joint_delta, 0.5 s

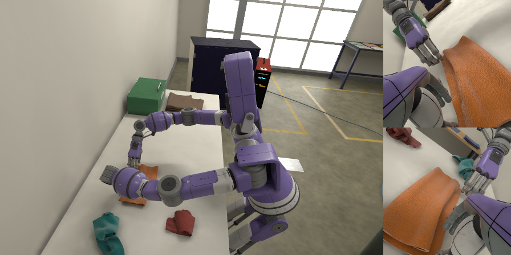R joints 95 32 -74 56 106 -68 -71, 597 -151 42, 0 -2 -100, 9 100 -2, 36, tips 15 21 124, 21 72 125, 4 72 126, -12 73 122. L joints 100 15 -80 41 109 -66 -77, 626 48 47, 5 2 -100, 2 100 2, 36, tips 15 -21 124, 21 -72 125, 4 -73 126, -13 -73 122. Torso joints 419. Base. Camera 318 872 991, -1 -84 -54, -99 -5 9

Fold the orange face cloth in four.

R482481505462499503462499t500500500i500500500m500500500r500500500 L476477512453496509437501t500500500i500500500m500500500r500500500 B500500500
